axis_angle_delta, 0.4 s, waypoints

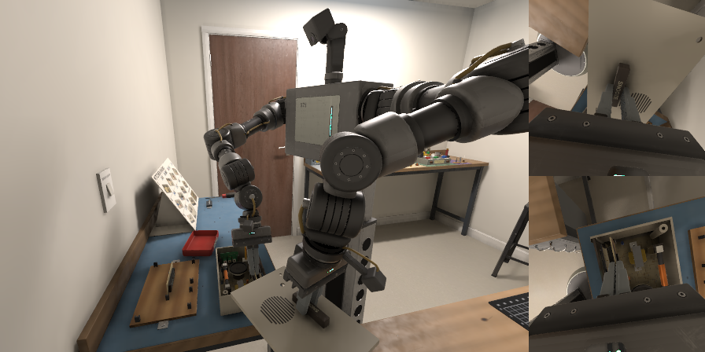R 473 133 77, 13 37 -92, 95 -33 0, 1. L 501 377 172, 1 -20 -98, 100 6 0, 15. Base. Camera 762 637 518, -52 -81 -27, -84 54 0

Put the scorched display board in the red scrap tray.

right position: 0.1 -0.3 5.8; rotation: 0.27 -0.96 -0.10 0.2; gripper: 0.0
left position: 0.0 0.0 0.1; rotation: 0.20 -0.98 0.02 0.1; gripper: 0.0
base: 0.0 0.0 0.0
